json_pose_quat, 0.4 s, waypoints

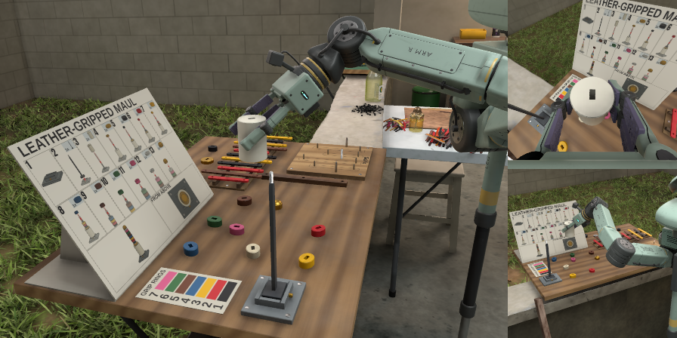R 747 186 230, 77 18 -61, 22 -98 0, 50. Base. Camera 735 983 492, 0 -92 -38, -100 1 -4
{"arm": {"position": [0.747, 0.186, 0.230], "rotation": [0.050, -0.893, -0.099, -0.437], "gripper": 0.050}, "base": [0.000, 0.000, 0.000]}

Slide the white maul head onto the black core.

{"arm": {"position": [0.702, 0.292, 0.285], "rotation": [0.163, -0.838, -0.325, -0.408], "gripper": 0.041}}
